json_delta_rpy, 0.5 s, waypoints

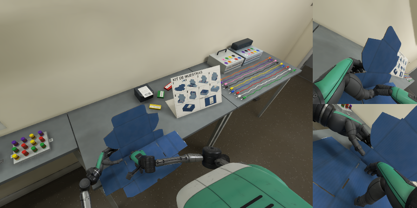R 490 59 817, 2 0 -100, 100 9 2, 85, tips 15 -3 124, 21 97 125, 4 96 126, -12 98 122, -28 98 106. L 576 128 872, -9 -96 -25, -99 11 -4, 62, tips 15 -8 125, 21 -85 125, 4 -86 125, -12 -87 122, -27 -89 109. Base. Camera 114 196 1752, 57 -38 -73, -53 -85 3

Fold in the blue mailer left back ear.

{"right": {"position": {"x": -0.2, "y": -1.4, "z": -10.8}, "rotation": {"roll": -0.7, "pitch": 2.0, "yaw": 0.3}, "grip": 0.71, "thumb": {"thumb_x": 0.2, "thumb_y": 6.5, "thumb_z": 1.9}, "index": {"index_x": 0.0, "index_y": -5.0, "index_z": 1.0}, "middle": {"middle_x": 0.2, "middle_y": -1.4, "middle_z": -0.1}, "ring": {"ring_x": 0.0, "ring_y": -0.2, "ring_z": 0.0}, "little": {"little_x": 0.0, "little_y": -0.1, "little_z": 0.1}}, "left": {"position": {"x": 8.5, "y": 25.9, "z": -8.4}, "rotation": {"roll": 14.2, "pitch": 10.1, "yaw": 5.5}, "grip": 0.67, "thumb": {"thumb_x": 0.1, "thumb_y": 0.5, "thumb_z": 0.0}, "index": {"index_x": -0.1, "index_y": -1.7, "index_z": 0.0}, "middle": {"middle_x": 0.0, "middle_y": -0.2, "middle_z": 0.0}, "ring": {"ring_x": 0.0, "ring_y": -0.3, "ring_z": 0.0}, "little": {"little_x": 0.1, "little_y": 0.2, "little_z": 0.1}}, "base": {"forward": -0.6, "left": -0.2, "turn_left": 0.0}}
